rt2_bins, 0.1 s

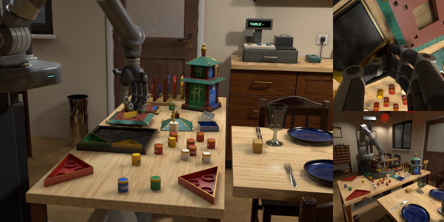R 402 305 106, 1 1 -100, 9 100 1, 0, tips 0 -11 174, 30 9 177, 0 9 178, -30 8 177. Base. Camera 1417 -949 515, -54 80 -25, 83 56 2

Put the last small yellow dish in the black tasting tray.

0 129 109 127 127 128 119 255 128 128 128 128 128 128 128 128 128 128 128 128 128 128 128
